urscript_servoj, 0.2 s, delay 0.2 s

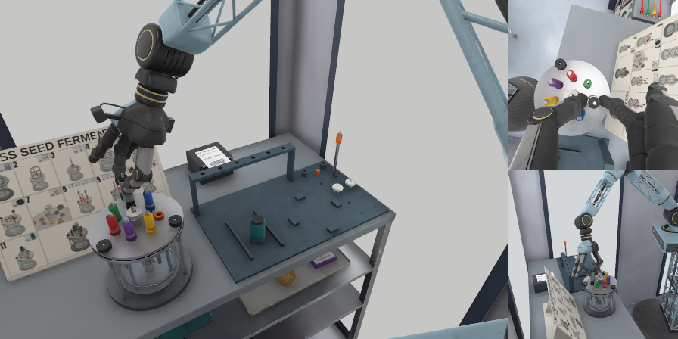R joints -2 46 39 97 1 41 1, 621 465 253, -18 43 -88, 88 48 5, 16, tips 0 -21 175, 30 103 173, 0 19 178, -30 99 175. Torso joints 647. Camera 2 285 690, 81 -12 -58, -16 -99 -1
servoj([-0.0396, 0.7986, 0.6879, 1.6843, 0.0113, 0.7122, 0.0201])
rq_move(227)
set_thumb([0.000, -0.021, 0.175])
set_index([0.030, 0.103, 0.173])
set_middle([0.000, 0.019, 0.178])
set_ring([-0.030, 0.099, 0.175])
set_torso([0.647])

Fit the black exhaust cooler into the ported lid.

servoj([-0.0423, 0.8078, 0.6838, 1.6859, 0.0087, 0.7019, 0.0180])
rq_move(252)
set_thumb([0.000, -0.008, 0.170])
set_index([0.030, 0.109, 0.170])
set_middle([0.000, -0.001, 0.169])
